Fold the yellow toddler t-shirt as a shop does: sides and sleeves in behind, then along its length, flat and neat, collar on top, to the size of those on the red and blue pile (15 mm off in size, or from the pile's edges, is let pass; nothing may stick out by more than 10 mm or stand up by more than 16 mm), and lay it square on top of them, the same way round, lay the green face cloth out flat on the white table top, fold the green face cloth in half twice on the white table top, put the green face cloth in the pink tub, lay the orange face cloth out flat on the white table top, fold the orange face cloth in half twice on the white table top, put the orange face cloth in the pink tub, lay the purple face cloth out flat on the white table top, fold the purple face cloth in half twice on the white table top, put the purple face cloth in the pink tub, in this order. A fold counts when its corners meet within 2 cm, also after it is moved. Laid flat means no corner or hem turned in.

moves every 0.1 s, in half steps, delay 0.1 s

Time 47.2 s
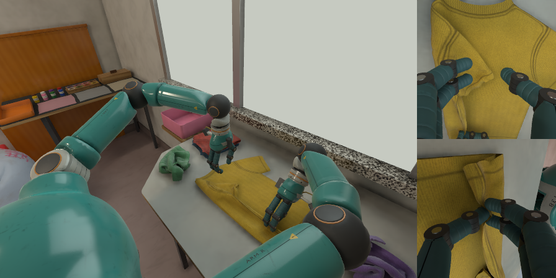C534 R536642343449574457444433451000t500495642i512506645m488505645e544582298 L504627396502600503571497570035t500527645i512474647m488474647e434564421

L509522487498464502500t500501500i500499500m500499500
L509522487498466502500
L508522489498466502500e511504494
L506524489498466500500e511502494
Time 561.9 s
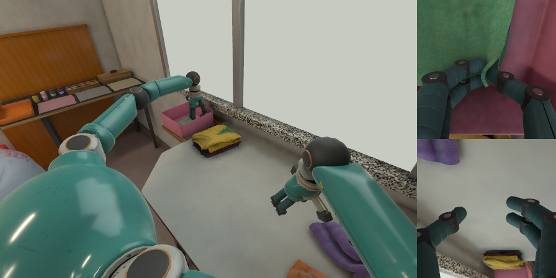C534 R548618343501594533405511472050t500466645i512533646m488533646e545571249 L476640505503600502577497564001t500508644i512491646m488491646e421580451

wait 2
L500496500
L500492500
L500490500
L500490498
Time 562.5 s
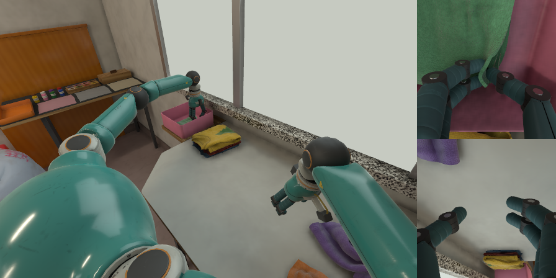C534 R548618343501594533405511472050t500466645i512533646m488533646e545571249 L475639505502600502577497564000t500508644i512491645m488491645e421580451

L500490498
L501492496
L501494494
L500496492
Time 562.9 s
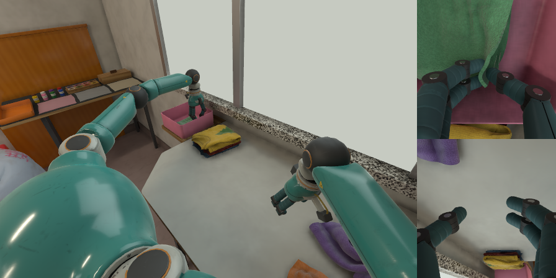C534 R548618343501594533405511472050t500466645i512533646m488533646e545571249 L475637504503600502577497564000t500508644i512491645m488491645e421579451

L500498490
L502498488
L502498488
L500500490e490488498
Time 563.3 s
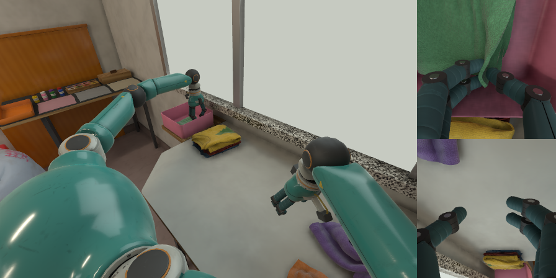C534 R548618343501594533405511472050t500466645i512533646m488533646e545571249 L476636502503600502577497564000t500508644i512491645m488491645e419578452

Le496490499
hold
L500500500
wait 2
L500504500
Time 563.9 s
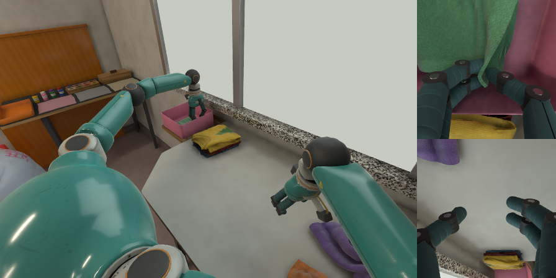C534 R548618343501594533405511472050t500466645i512533646m488533646e545571249 L476636501503600502577497564000t500508644i512491645m488491645e418576452

L502508500
L502510500
L502512502
L502514502
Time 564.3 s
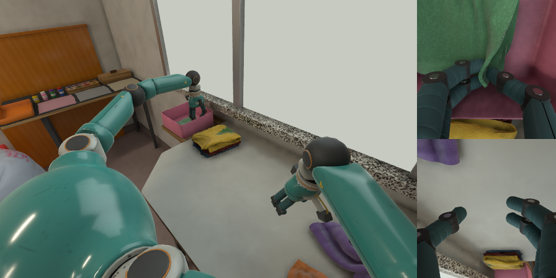C534 R548618343501594533405511472050t500466645i512533646m488533646e545571249 L476638501502600501577497564000t500508644i512491645m488491645e418577452

L502514500
L500510500
L500508500t500499500
L502506500t500500501i500500501m500501500
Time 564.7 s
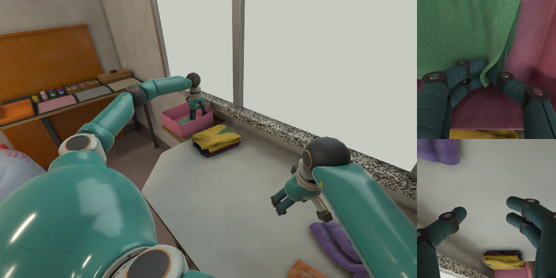C534 R548618343501594533405511472050t500466645i512533646m488533646e545571249 L476640501503600502577497564000t500508643i512491645m488491645e418578452

L504504503t500505501i500497501m500497501
L505500505t500507501i500495501m500495501
L505500503t500508501i500494501m500494501
L504500503t500506501i500493501m500494501
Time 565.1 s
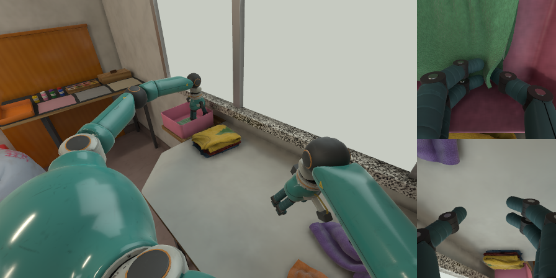C534 R548618343501594533405511472050t500466645i512533646m488533646e545571249 L477641502503600502577497564007t500513645i512488646m488488646e420579452

L504502503t500505501i500493501m500495501
L505502503t500504500i500491500m500495500
L505500503t500504500i500492500m500496500
L504500503t500504500i500490500m500495500
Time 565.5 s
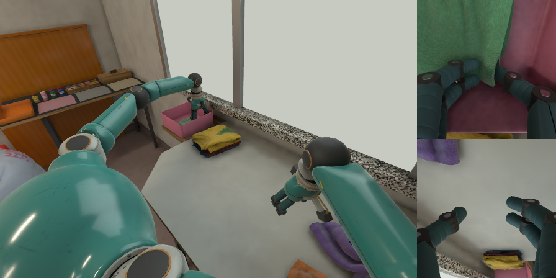C534 R548618343501594533405511472050t500466645i512533646m488533646e545571249 L478641503503600502577497564019t500519645i512482646m488483647e422579451

L503500505
Lt500502500
Li500496501
L500492500
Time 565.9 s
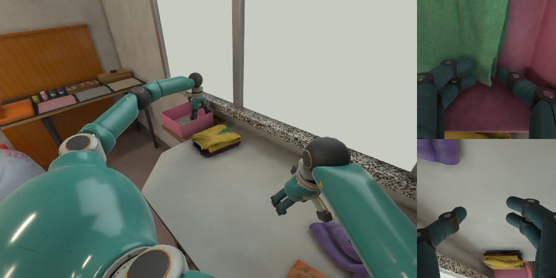C534 R548618343501594533405511472050t500466645i512533646m488533646e545571249 L479641503503600501577497564028t500522645i512475646m488479647e423580451

L500484500i500498501
L500478500i500500501
L500474500t500501500i500503500m500499500
L500470500i500504500
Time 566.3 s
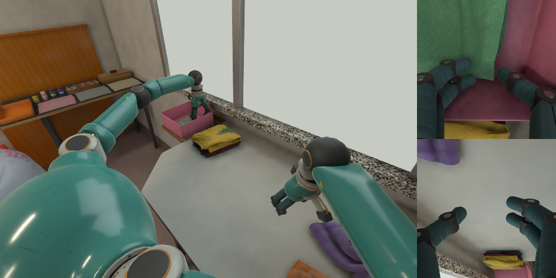C534 R548618343501594533405511472050t500466645i512533646m488533646e545571249 L479637503503600502577497564029t500522645i512474647m488479647e424579451

L498468500t500501500m500499500
L496468499502500500500m500499500
L496468501t500501500i500500499m500498500
L494468501500500498500i500499500m500499500
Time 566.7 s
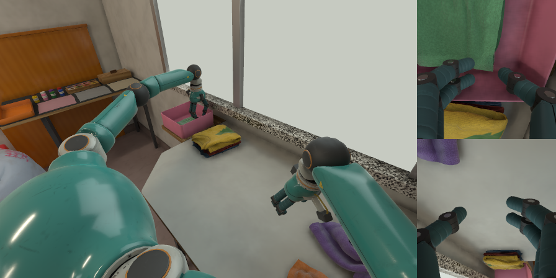C534 R548618343501594533405511472050t500466645i512533646m488533646e545571249 L478630503503600502577497564029t500523645i512477647m488478647e423576450

L492466500t500502500m500499500
L490466500m500499500
L490470500502500500500i500499500
L490472500i500499500m500499500
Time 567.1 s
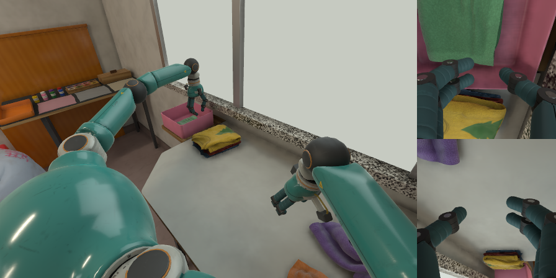C534 R548618343501594533405511472050t500466645i512533646m488533646e545571249 L476623503504600502577496564032t500525645i512476647m488476647e422572450

L490474500t500501500m500499500
L490478500i500499500
L492482500
L496490499
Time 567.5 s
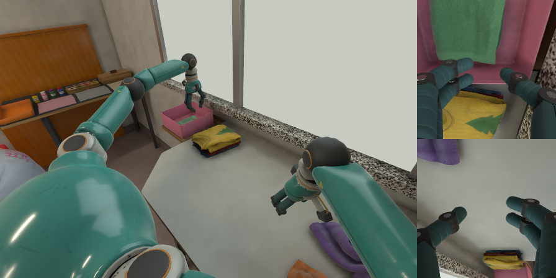C534 R548618343501594533405511472050t500466645i512533646m488533646e545571249 L474618503503600503577495564033t500526645i512475647m488475647e420570450

hold
hold
R501498496500498500500 L506486489500504500500t500501500i500499500m500499500
R500494492498496500500t500501500 L511472476500510500500i500498500m500498500
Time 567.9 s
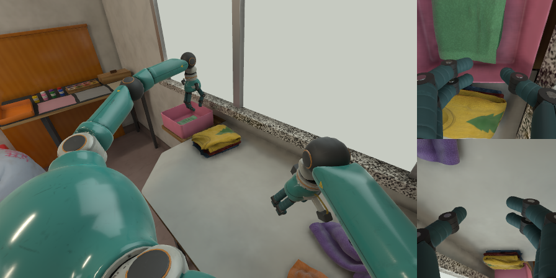C534 R548618343501594533405511472050t500466645i512533646m488533646e545571249 L474617503503600503577496564034t500526645i512475647m488475647e419569450

R500492488m500499500 L514464468500512500500t500501500
R500492488496498501500 L515462464500512500500t500502500i500498500m500498500
R500492488496496501500 L518464461502514500500
R501490486496494499500 L518468459502514500500t500502500m500498500
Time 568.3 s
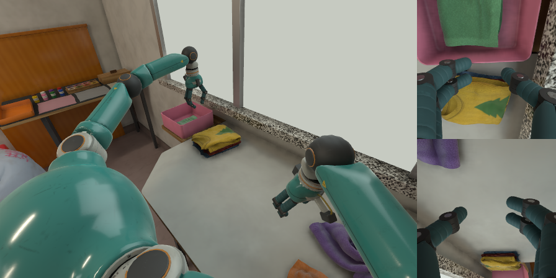C534 R548616340500595531405510469049t500466646i512533646m488533646e544570248 L477609496504600503582495556037t500528646i512473647m488473647e418566449

R499490484496496499500 L519480455500514500500i500499500
R499492484496496501500 L520492451498516500500
R501492484496494501500 L521498445498516502500
R501490484496494499500t500501500 L524500442500516502500
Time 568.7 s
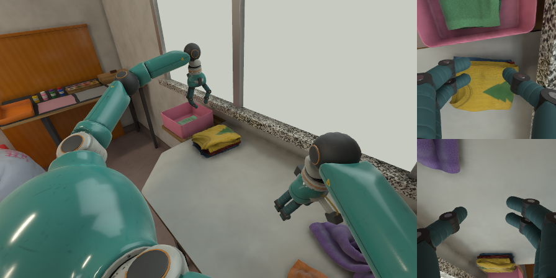C534 R548614337498596528407509465049t500467646i512533646m488532646e543570246 L482605486504600503588495546040t500529646i512472647m488472647e416563449

R500490482496494499500t500504499i500497500m500497500 L525500436500516502500
R500490482496494501500t500501500i500500501m500500501 L523500433500516502500e499490496
R502490480494494501500i500499500m500499500 L522500429498518500500e501486496
R502490480494494501500 L523502425498518500500t500501500i500499500
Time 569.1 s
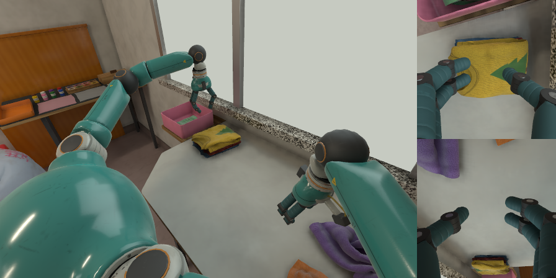C534 R549612333497597525408507461046t500468645i512532647m488532647e542569245 L487605471503600503594496535040t500529646i512472647m488472647e416562448

R502490480494494499500 L524502421498518502500
R502490478496494499500t500501500i500499500m500499500 L524502419500518502500
R502492478496494501500 L523502417500518502500
R502494478494494501500 L523502415498520502500m500499500
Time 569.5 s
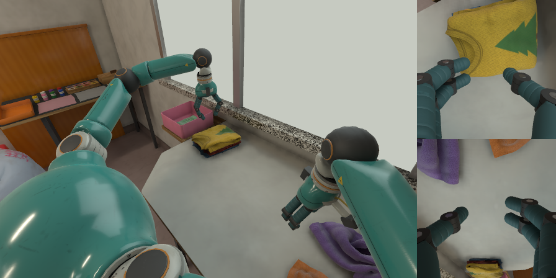C534 R549610328496598521410506456046t500468645i512531646m488531646e541568243 L493606454502600502598497522041t500530646i512471647m488472647e418560447

R502494478494494501500 L524502411498520502500
R503494476494494499500 L524504411500520502500
R503496476494494499500 L526504409500520502500e534488482
R503498476494494499500 L527504407498520502500t500501500i500499500
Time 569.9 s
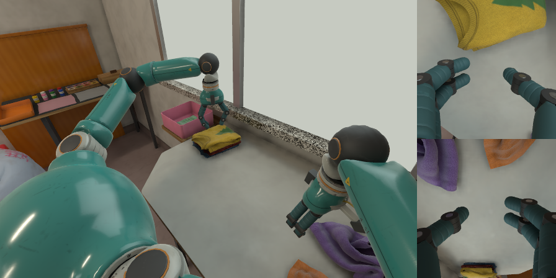C534 R550609323496599516412504452045t500469645i512531647m488530647e540568241 L498606435501600501600499507042t500530646i512471647m488471647e424559445

R503498476496494499500 L527502407498520502500
R503498476496496499500 L526504409498520502500
R503500476496496499500 L526504409500522500500
R503500476496496499500 L526504411500520500500
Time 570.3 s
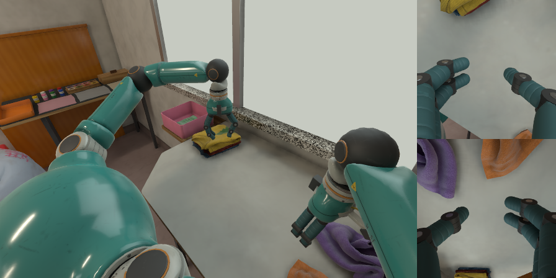C534 R550608317496599513414503449045t500469645i512530647m488530647e538568239 L504607415500600500600500491043t500531646i512471647m488471647e434557440

R503498476496496499500 L528504412498520502500
R505498476496496497500 L529506414498520502500e551494461
R505498476496496497500 L529508416500518500500e549492457
R503500474498496500500 L527510418500518500500e547496456
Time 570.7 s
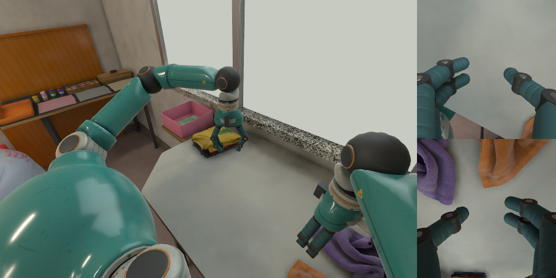C534 R551608312497599510416502446045t500469645i512530647m488530647e536567236 L511608395499600500597500476043t500531646i512471647m488471647e445556433

R505500476498496500500 L527512418500518500500
R505498476496496497500 L529512418500518498500
R505498476496496497500 L528514420498518500500
R505500476496496499500 L527516424498518500500
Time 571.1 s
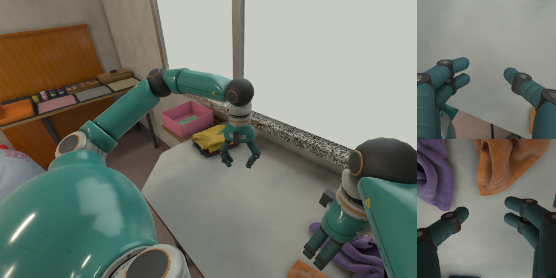C534 R552608307497600508418502443045t500469645i512530647m488530647e533567233 L517611377500600500593500463043t500531646i512471647m488471647e456556422

R504500478496496499500 L525518425500518500500
R504500478 L525518425500516498500
R504500478498496500500 L525518425500516498500
R504500478496496499500 L524518429500516500500
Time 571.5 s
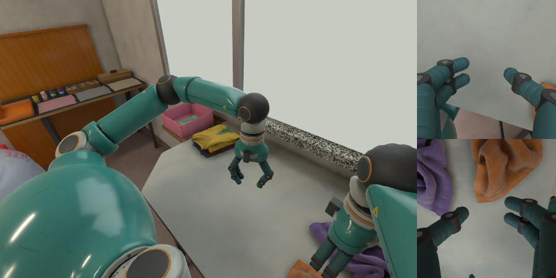C534 R553608302498600506419501441045t500469645i512530647m488530647e530567230 L523615361500600500587500451043t500531646i512471647m488471647e466559410

R504498478 L525518434498516500500
R504498480498498498500 L525518436498514500500
R504500482498496498500e494508491 L522518439500514500500
R504500482496496499500e494506491 L520518441500514498500
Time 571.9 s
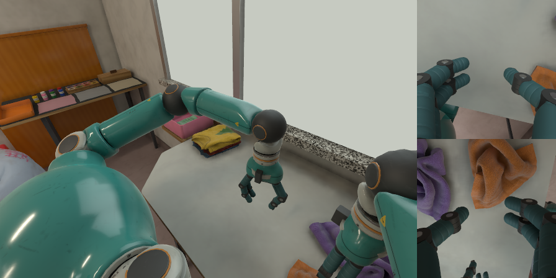C534 R554608297499600504421501439045t500469645i512530647m488530647e528566228 L529619346499600500581500442043t500531646i512471647m488471647e473562397

R504500482e491500492 L519518445500512498500
R504500482498498500500 L518518449500512500500
R505500485498496498500 L518516451500512500500
R505500487 L517514454498510500500
